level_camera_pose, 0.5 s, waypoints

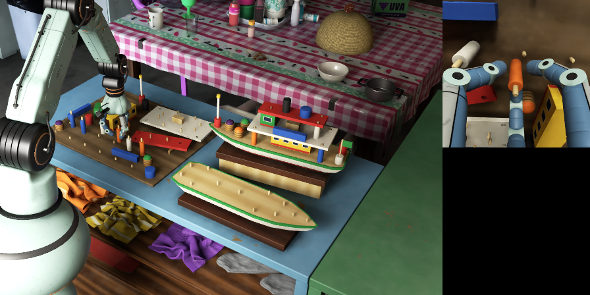R -317 1078 1618, 0 100 0, -56 1 83, 28, tips 0 -22 146, 19 11 147, -19 11 147. Base. Camera 1124, 1 57 82, 100 -3 0
R421769654500600500444501583028t500500500i500500500m500500500 B500500500

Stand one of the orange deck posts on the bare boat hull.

R421769654500600500444500583012t500508500i492495500m508495500
